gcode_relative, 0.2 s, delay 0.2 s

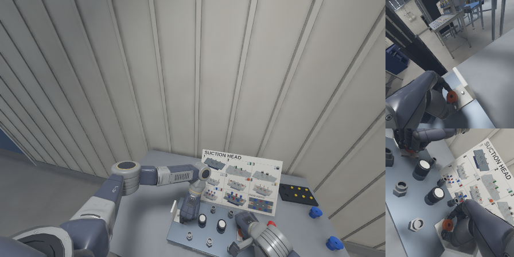R 391 -125 98, 0 -15 -99, 89 46 -7, 15, tips 17 26 124, 15 68 126, 6 45 63, -10 43 56, -22 42 51. L 390 133 97, 0 15 -99, 100 -6 -1, 16, tips 17 -25 124, 15 -67 126, 6 -45 62, -10 -42 56, -22 -41 51. Base. Camera 121 23 768, 82 21 -54, 25 -97 0

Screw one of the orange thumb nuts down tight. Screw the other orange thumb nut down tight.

T1 G91 G1 X0.3 Y-0.1 Z0.3 A0.8 B3.0 C20.5 S21.5
T2 G91 G1 X0.0 Y0.0 Z0.5 A-0.5 B-3.0 C22.3 S19.5
T2 M100 (middle) 0.0 0.5 1.5
T2 M100 (ring) 0.1 0.6 1.2
